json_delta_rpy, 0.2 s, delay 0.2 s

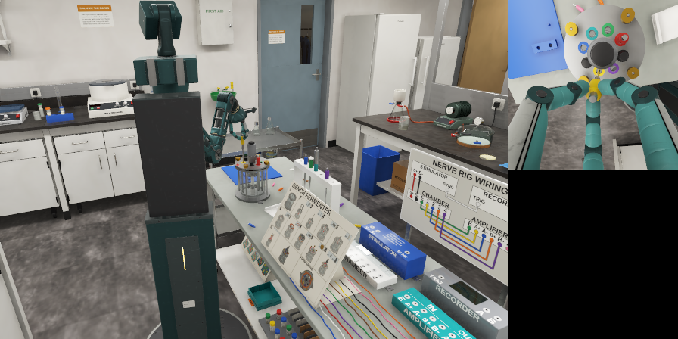R 464 -297 333, 10 -22 -97, -87 44 -19, 13, tips 0 -14 152, 13 8 152, -13 7 152. Base. Camera -1281 -107 875, 91 -13 -38, -15 -99 -2

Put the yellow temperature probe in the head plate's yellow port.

{"arm": {"position": {"x": 0.2, "y": -0.3, "z": -35.1}, "grip": 0.00}}
